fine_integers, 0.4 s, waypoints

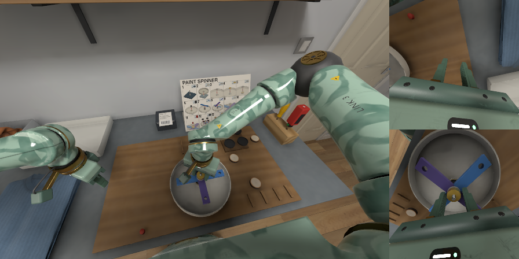R 332 -82 115, -1 0 -100, 57 82 -1, 39. L 357 263 168, 0 0 -100, 51 86 0, 32. Base. Head -12 47. Camera 128 -16 603, 67 -14 -73, -20 -98 0
33221,-8154,11454,-9322,-29956,71,3895,35665,26299,16808,8247,30307,-62,3226,0,0,0,-2040,8219

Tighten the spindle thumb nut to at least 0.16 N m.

33196,-8127,11431,5077,-30892,54,3895,35641,26296,16844,8247,30304,-65,3226,-6,-3,-1,-2035,8219
